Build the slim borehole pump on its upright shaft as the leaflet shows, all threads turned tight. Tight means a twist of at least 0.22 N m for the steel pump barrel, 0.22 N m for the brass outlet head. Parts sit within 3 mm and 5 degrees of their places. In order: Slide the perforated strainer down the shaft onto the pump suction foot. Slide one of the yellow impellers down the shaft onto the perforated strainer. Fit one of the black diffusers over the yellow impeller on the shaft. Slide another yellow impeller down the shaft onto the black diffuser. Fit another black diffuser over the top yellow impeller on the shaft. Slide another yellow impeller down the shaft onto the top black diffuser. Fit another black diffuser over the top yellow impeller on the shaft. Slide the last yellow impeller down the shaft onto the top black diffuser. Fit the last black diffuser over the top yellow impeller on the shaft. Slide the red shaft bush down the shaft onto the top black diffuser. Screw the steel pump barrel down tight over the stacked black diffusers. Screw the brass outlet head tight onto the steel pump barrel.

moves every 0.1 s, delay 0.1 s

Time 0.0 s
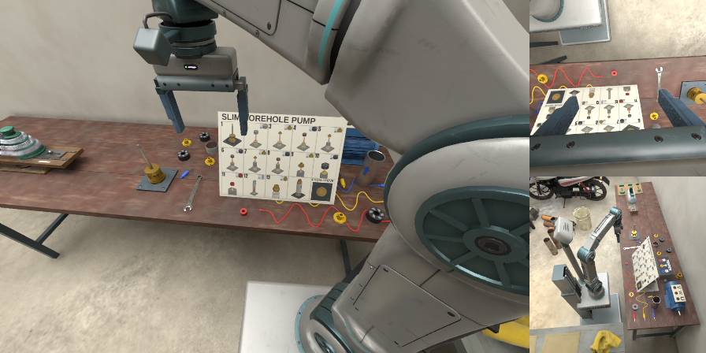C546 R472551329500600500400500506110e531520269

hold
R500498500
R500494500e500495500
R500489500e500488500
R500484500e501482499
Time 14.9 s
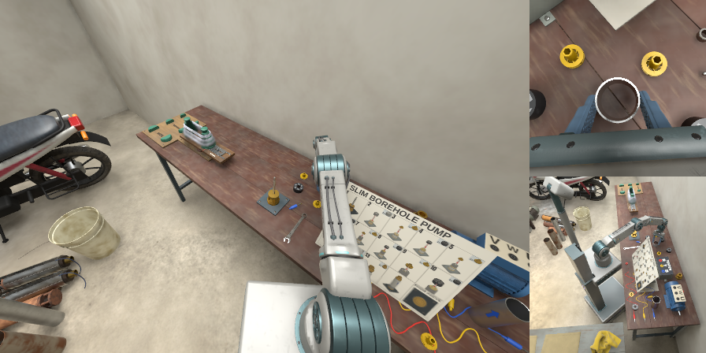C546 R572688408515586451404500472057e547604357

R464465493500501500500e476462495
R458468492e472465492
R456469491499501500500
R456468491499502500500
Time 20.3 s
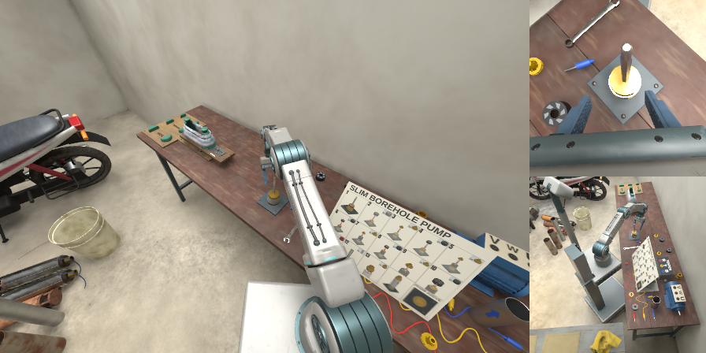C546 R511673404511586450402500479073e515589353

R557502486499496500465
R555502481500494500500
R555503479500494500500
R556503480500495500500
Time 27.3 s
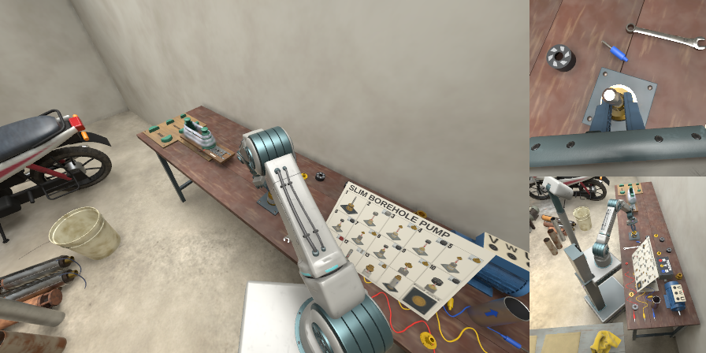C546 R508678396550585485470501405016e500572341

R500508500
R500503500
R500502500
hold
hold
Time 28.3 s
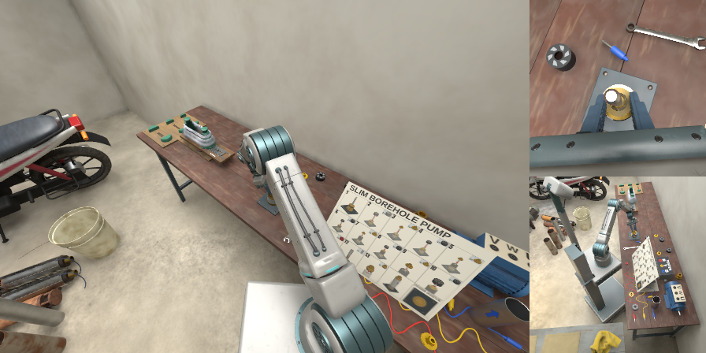C546 R508678395549586485470500405031e500571340

R499499500
R494490502
R488478504
R482467508
R482465513500499500500
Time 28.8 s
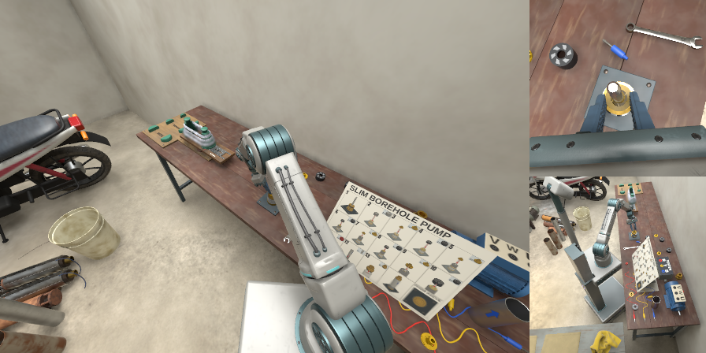C546 R505673396549586485470500405032e500569338

R498482525500498500500
R520502533500496500500
R539512533500494500500
R548509527500493500500
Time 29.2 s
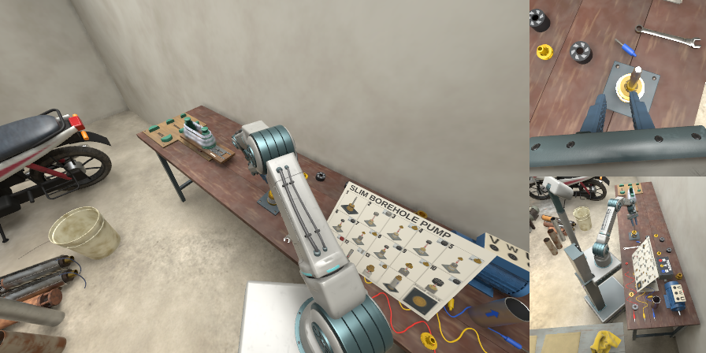C546 R505666405549586486473500404032e502572341

R551505522500493500500
R551505521500493500539
R551506521501493500500
R551507520501493500500
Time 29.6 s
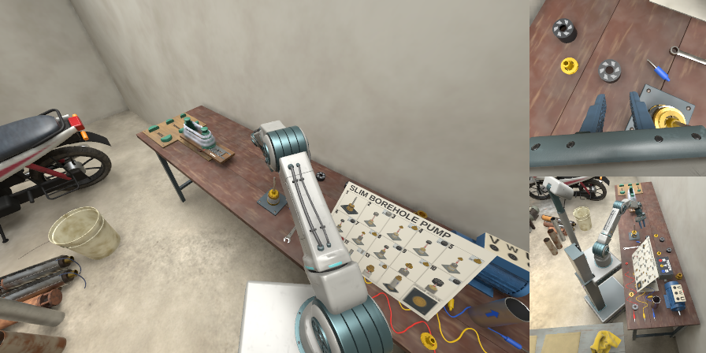C546 R525669415550586491483500402046e511575346

R551507520500493500500
R550508521500493500500
R550508521500493500500
R550508520501494500500
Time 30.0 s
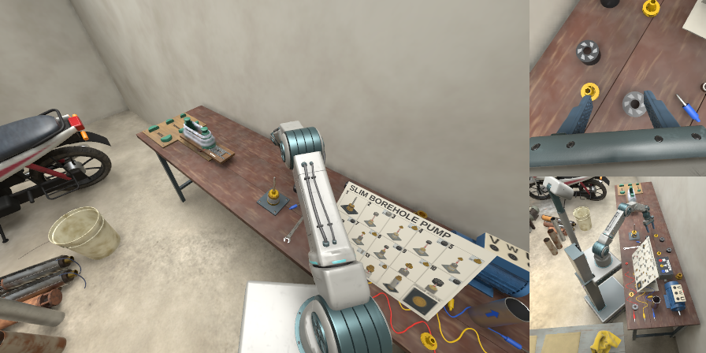C546 R546672424551586496493500400071e522578350

R550508520500494499500
R547509519500494499500
R540513516500495500500
R531516513501496500500
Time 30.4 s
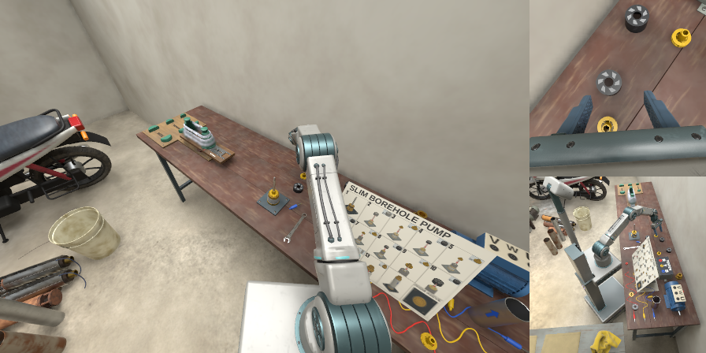C546 R566676432552586500501499400071e533585354

R519518508
R508517503
R501511501
hold
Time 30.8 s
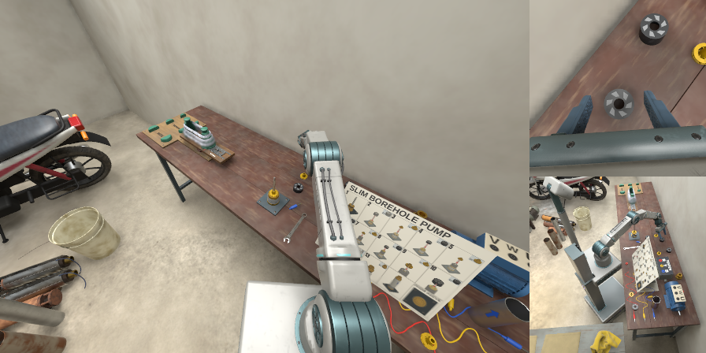C546 R575683436551586502505500400071e538592356

hold
hold
R500512499
R500524499
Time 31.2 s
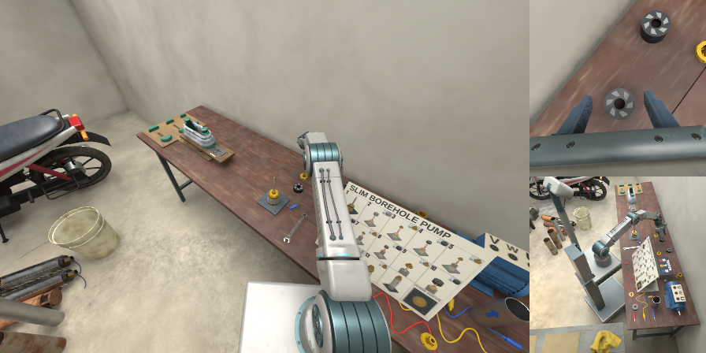C546 R575684436552586503505500400071e538593356

R500528499
R500522501
R500514500
R500510500
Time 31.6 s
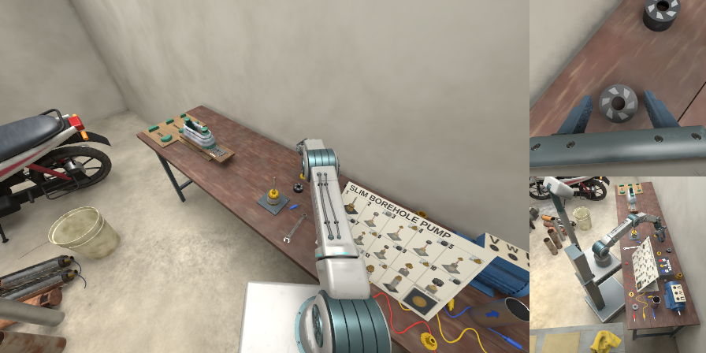C546 R575694436552586503505500400071e538600358

R500504500
hold
hold
R500500500500500500475
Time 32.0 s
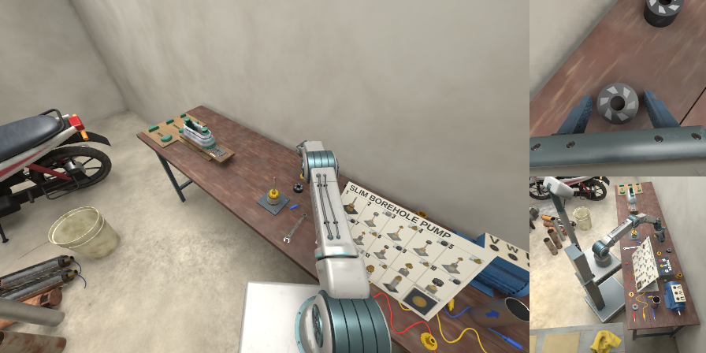C546 R575696436552586503505500400071e538602358

R500500500
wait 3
R500500500500500500491
R500500500500500500490
hold
hold
R500486500
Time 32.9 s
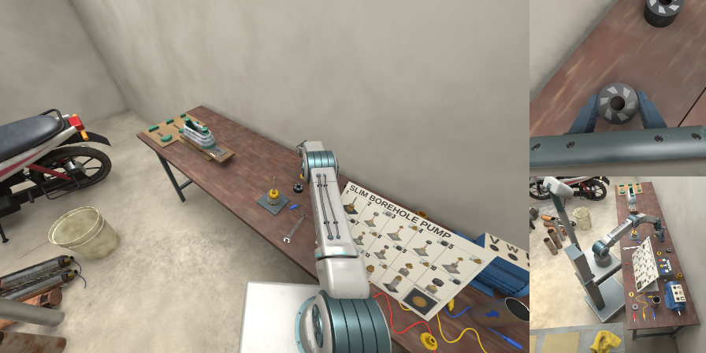C546 R575696436552586503505500400051e538602358

R498473498
R486464492500499500500
R473465483
R462467477500498500500
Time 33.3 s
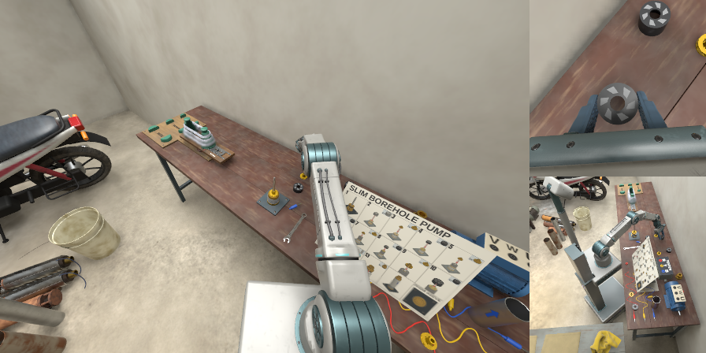C546 R571686434551586503506501400051e536593356

R458471474499497500500
R457472474499497500500
R458471474499497500500
R458470474500497500500
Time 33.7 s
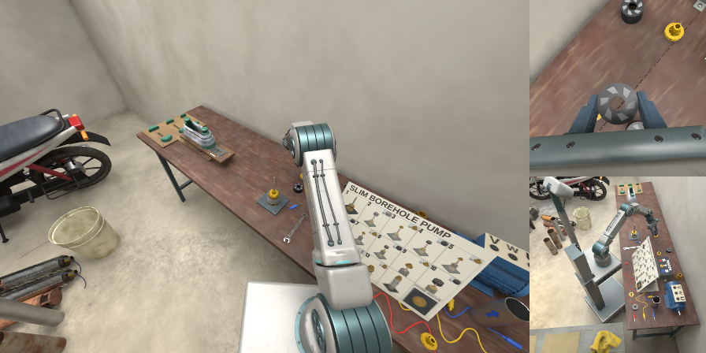C546 R554673423551586505510500400051e526574349

R457471474500497500500
R457472474500497500500
R457473474499496500500
R456473474499496500500
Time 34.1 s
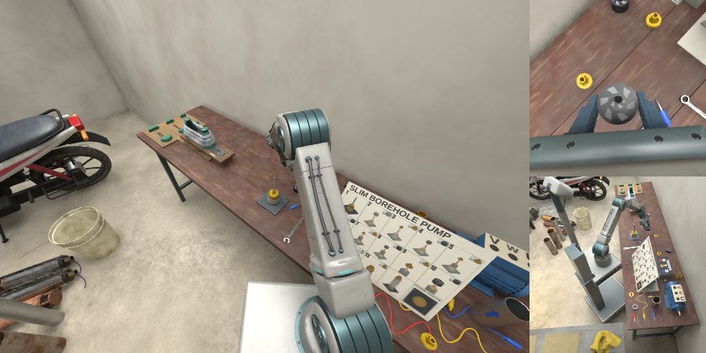C546 R537661412551586508515501401051e518560339

R456473474499497500500
R457473475500497500500
R460473476500497500500e485481474
R464478478
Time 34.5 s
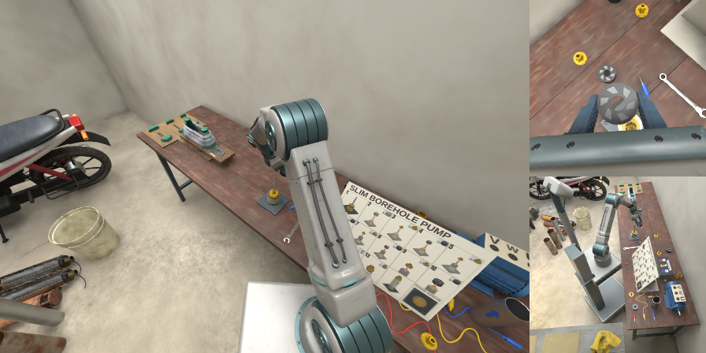C546 R519650402551586511520500402051e511550328

R470486482499499500500
R483501489499499500500
R494512496
R500512500
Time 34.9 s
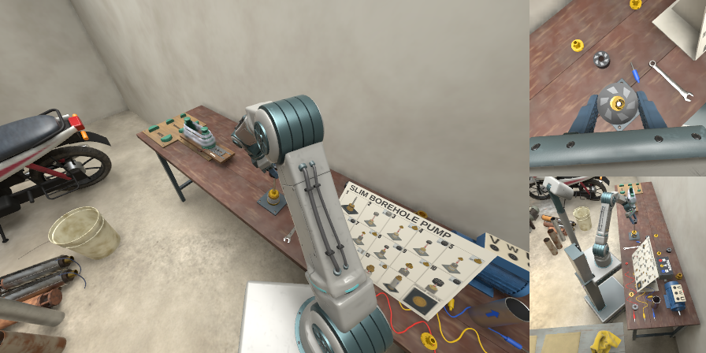C546 R509646395551586511522500402051e507545322

hold
hold
hold
R501507500
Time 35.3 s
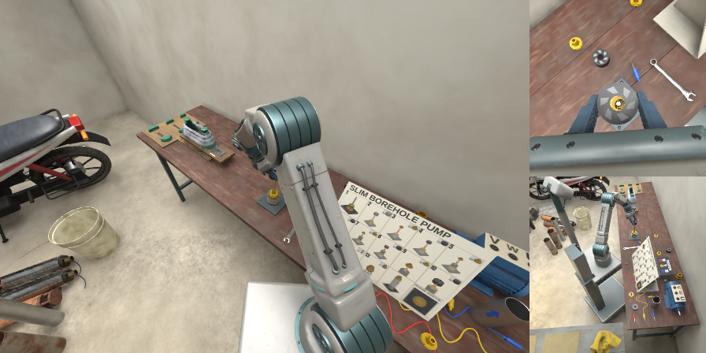C546 R508648396550586511522500402051e506547323

R501514500
R500523500
R500529500
R500533500
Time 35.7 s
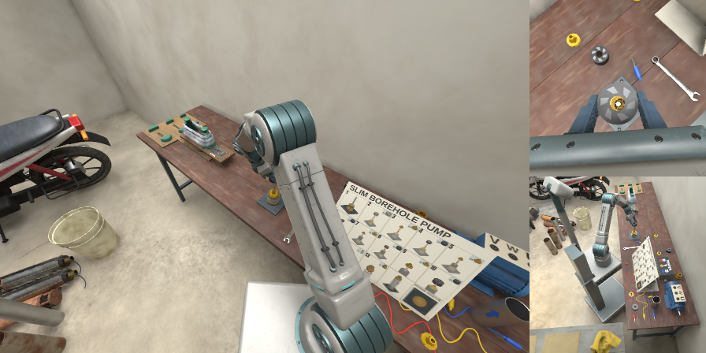C546 R508655396550586511522500402051e505549325

R500533500
R500533500
R500532500
R500525500
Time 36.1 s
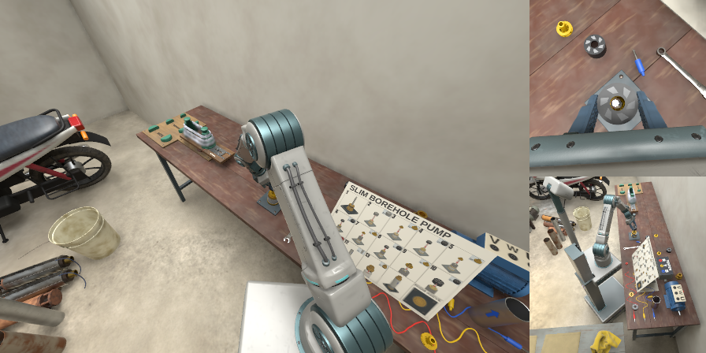C546 R509669396550586511522500402051e502556330

R500517500
R500512500
R500512500
R500511500
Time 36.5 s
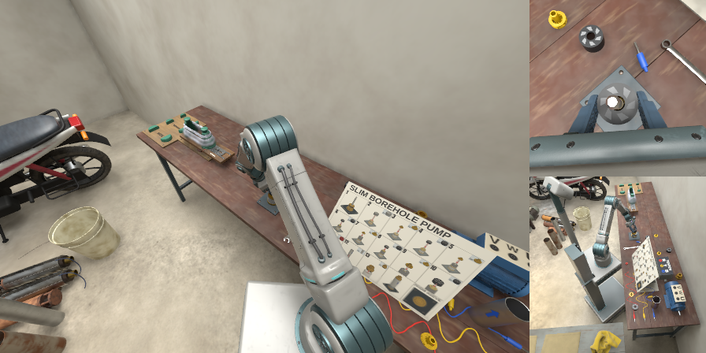C546 R508677396550586511522500402051e500561333

R500509500
R500505500
hold
hold
hold
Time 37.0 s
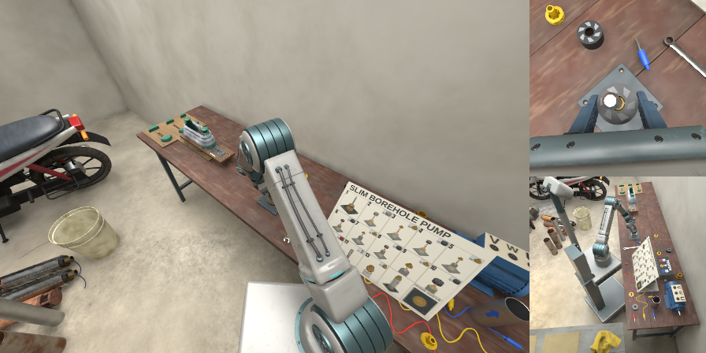C546 R508679396550586511522500402051e499563334

R500501500500500500516
hold
R501500500
hold
